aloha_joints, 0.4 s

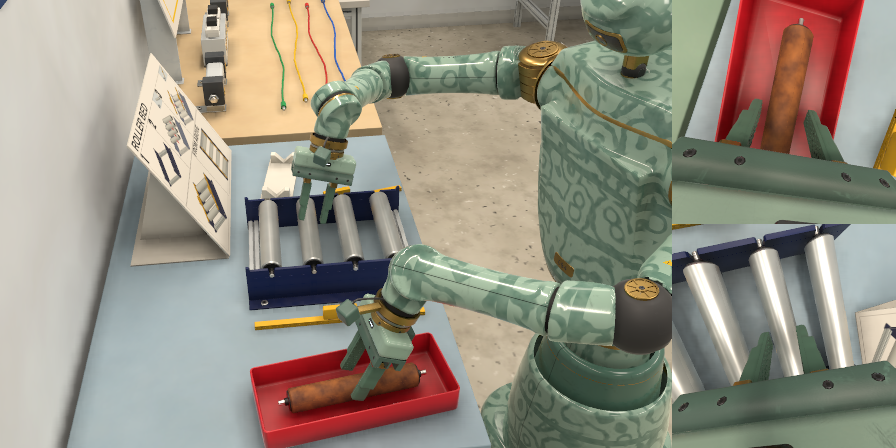R joints 87 44 -69 97 -136 99 -55, 593 -200 100, 31 19 -93, 92 -29 25, 30. L joints 97 32 -94 85 -135 79 30, 653 160 44, 44 -5 -90, -11 -99 0, 52. Torso joints 265. Camera 936 873 879, -28 -77 -58, -94 35 -2
[1.693, 0.556, -1.635, 1.476, -2.359, 1.375, 0.517, 0.47, 1.519, 0.767, -1.200, 1.696, -2.370, 1.725, -0.960, 0.28, 0.265]

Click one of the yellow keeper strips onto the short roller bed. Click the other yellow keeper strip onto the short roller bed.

[1.779, 0.555, -1.613, 1.504, -2.319, 1.444, 0.471, 0.27, 1.483, 0.865, -1.133, 1.817, -2.418, 1.756, -0.674, 0.27, 0.265]
